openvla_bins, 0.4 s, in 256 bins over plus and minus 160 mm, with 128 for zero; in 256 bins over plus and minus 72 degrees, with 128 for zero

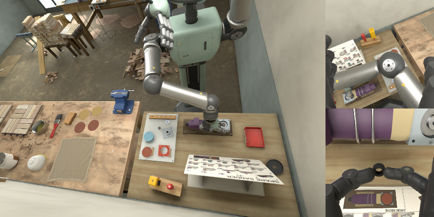R 297 132 1004, 24 47 85, 97 -9 -22, 11, tips 0 -16 129, 23 85 143, 0 13 131, -23 82 144. L -42 -247 594, -21 95 23, -78 -31 54, 126, tips 0 76 145, 23 -74 147, 0 -74 147, -23 -74 147. Base. Camera 1087, -21 -48 -85

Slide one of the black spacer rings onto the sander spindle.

191 96 128 127 128 129 0 128 128 128 128 128 128 128 128 128 128 128 128 129 128 128 128 128 128 255 128 128 128 128 128 128 128 128 128 128 128 128 128 128 128
